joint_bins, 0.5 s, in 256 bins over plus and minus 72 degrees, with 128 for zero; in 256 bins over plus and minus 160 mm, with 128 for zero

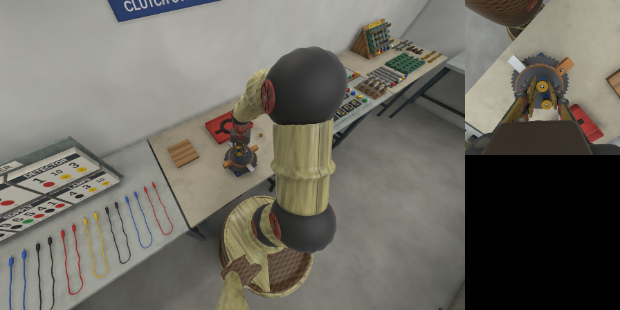R joints 21 -6 35 115 0 37 -161, 403 -140 148, -1 0 -100, 64 77 -1, 30. Torso joints 253. Camera 33 152 880, 44 -30 -85, -55 -83 0

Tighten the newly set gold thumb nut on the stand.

128 128 128 128 128 127 146 29 128
